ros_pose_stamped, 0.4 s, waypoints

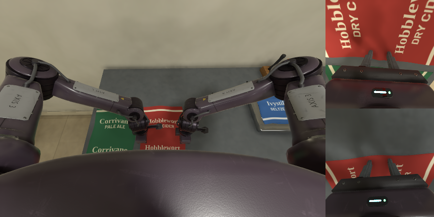R 317 -107 14, 0 0 -100, -100 0 0, 47. L 320 102 14, 0 0 -100, -100 0 0, 41. Base. Head 0 62. Camera 118 0 729, 47 0 -88, 0 -100 0
right_pose: {position: {x: 0.3170, y: -0.1068, z: 0.0136}, orientation: {x: 0.706, y: -0.708, z: 0.000, w: 0.000}}
right_gripper: {position: 0.0466}
left_pose: {position: {x: 0.3195, y: 0.1019, z: 0.0136}, orientation: {x: 0.706, y: -0.708, z: 0.002, w: 0.001}}
left_gripper: {position: 0.0414}
base: {forward: 0.0000, left: 0.0000, turn_left: 0.000}
head: {pan: 0.001, tilt: 1.082}

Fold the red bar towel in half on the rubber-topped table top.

right_pose: {position: {x: 0.3174, y: -0.1067, z: 0.0116}, orientation: {x: 0.706, y: -0.708, z: -0.001, w: 0.000}}
right_gripper: {position: 0.0313}
left_pose: {position: {x: 0.3194, y: 0.1028, z: 0.0106}, orientation: {x: 0.706, y: -0.708, z: 0.001, w: 0.000}}
left_gripper: {position: 0.0298}
base: {forward: 0.0000, left: -0.0001, turn_left: 0.000}
head: {pan: 0.004, tilt: 1.081}
